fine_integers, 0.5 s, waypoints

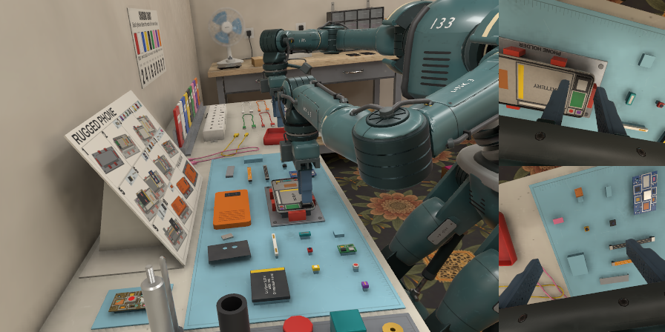R 401 -286 133, 0 0 -100, 0 100 0, 110. L 388 67 56, 0 0 -100, 0 100 0, 34. Base. Camera 497 817 408, 0 -94 -35, -100 3 -9
40092,-28636,13321,1,-31416,0,11000,38804,6718,5632,-48,-31410,28,3360,0,0,0

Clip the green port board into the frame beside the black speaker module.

40092,-28636,13317,0,-31415,0,11000,37545,10299,6303,-51,-31395,30,3360,-21,-3,-1
